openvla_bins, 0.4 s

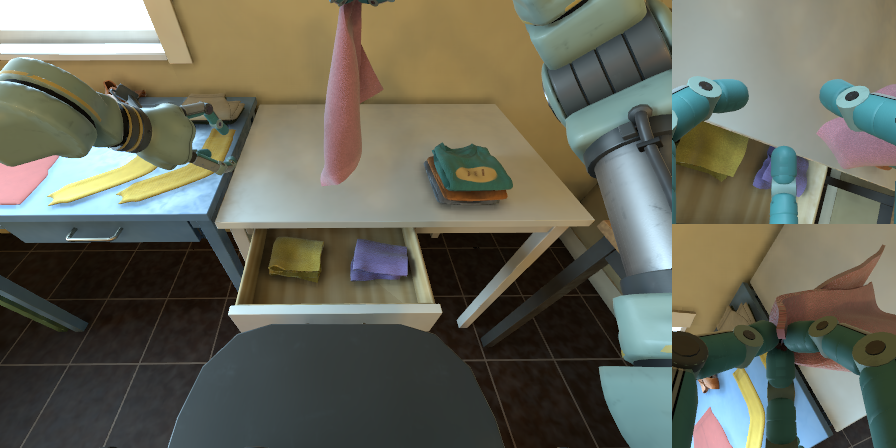R 28 -325 375, -10 -22 97, 7 97 23, 4, tips 0 -12 145, 9 3 143, -9 2 143. L -218 -141 499, 32 -11 94, 26 -95 -20, 50, tips 0 33 147, 28 -16 147, -28 -16 147. Base. Head 0 49. Camera 1294, 0 -66 -75

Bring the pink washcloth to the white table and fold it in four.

128 128 128 128 128 128 0 128 128 128 128 128 128 128 128 128 128 128 128 128 128 128 89 128 128 128 128 128 128 128 128 128 128 128 128 128 128
